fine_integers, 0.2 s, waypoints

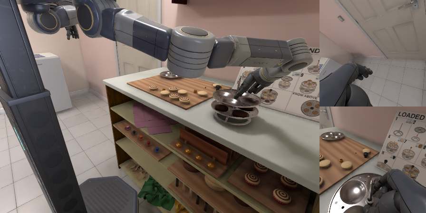R 432 -550 986, -8 49 -87, 99 17 0, 14, tips 15 27 125, 15 67 125, 7 43 74, -10 40 66, -22 39 59. L 335 504 1167, 0 0 -100, -79 -61 0, 96, tips 15 12 123, 21 -106 124, 4 -106 125, -13 -107 122, -28 -104 102. Base. Camera -237 -687 1230, 70 56 -44, 62 -78 -1
43199,-54985,98585,-17406,-20687,-4690,1374,1547,2655,12460,1498,6713,12534,668,4345,7403,-1005,4005,6601,-2155,3889,5926,33527,50353,116664,-28199,13789,-15,9600,1508,1201,12308,2107,-10566,12423,400,-10620,12530,-1252,-10690,12154,-2812,-10438,10222,0,0,0

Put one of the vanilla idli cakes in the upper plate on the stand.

43177,-54991,102066,-17455,-20639,-4704,4471,1546,382,12466,1499,8988,12538,658,4430,7407,-1008,4006,6599,-2083,3900,5923,33522,50340,116671,-28210,13794,-26,9600,1508,1201,12308,2107,-10566,12423,400,-10620,12530,-1252,-10690,12154,-2812,-10438,10222,-35,-9,-2
